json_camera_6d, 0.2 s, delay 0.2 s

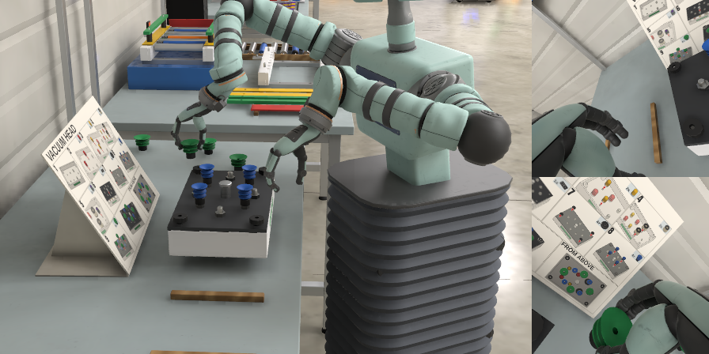R -184 -78 1832, 0 93 37, -98 -8 20, 33, tips 12 16 104, 20 62 105, 5 62 105. L 40 10 1422, 0 93 37, 85 -19 49, 43, tips 13 -11 104, 20 -67 105, 5 -67 105. Base. Camera 750, 0 -93 -37
{"right": {"position": [-0.184, -0.078, 1.832], "rotation": [-0.215, 0.366, -0.905, -0.977, -0.078, 0.200], "gripper": 0.033, "thumb": [0.012, 0.016, 0.104], "index": [0.020, 0.062, 0.105], "middle": [0.005, 0.062, 0.105]}, "left": {"position": [0.040, 0.010, 1.422], "rotation": [-0.525, -0.312, 0.791, 0.851, -0.193, 0.489], "gripper": 0.043, "thumb": [0.013, -0.011, 0.104], "index": [0.020, -0.067, 0.105], "middle": [0.005, -0.067, 0.105]}, "base": [0.000, 0.000, 0.000]}

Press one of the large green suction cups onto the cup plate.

{"right": {"position": [-0.161, -0.079, 1.742], "rotation": [0.085, 0.369, -0.926, -0.996, 0.034, -0.078], "gripper": 0.030, "thumb": [0.013, 0.018, 0.104], "index": [0.021, 0.061, 0.105], "middle": [0.005, 0.062, 0.104]}, "left": {"position": [0.040, 0.010, 1.422], "rotation": [-0.525, -0.313, 0.791, 0.851, -0.193, 0.489], "gripper": 0.043, "thumb": [0.012, -0.012, 0.104], "index": [0.020, -0.067, 0.105], "middle": [0.005, -0.068, 0.105]}, "base": [0.000, 0.000, 0.000]}
